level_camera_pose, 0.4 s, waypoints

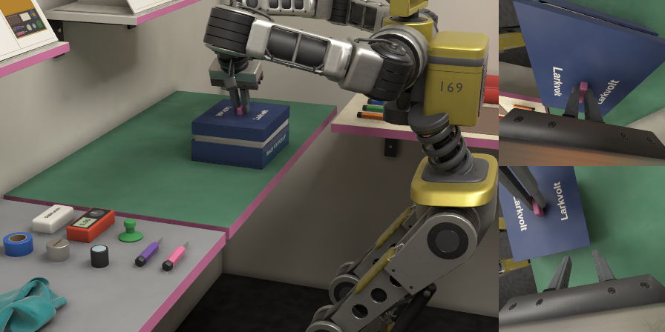R -35 515 1993, -12 93 -35, -94 0 33, 40. L -15 528 1850, 13 91 39, -95 0 32, 11. Base. Camera 639, 0 34 94, 100 0 0
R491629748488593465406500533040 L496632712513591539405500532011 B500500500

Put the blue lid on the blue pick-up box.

L496635713513591539405500532006
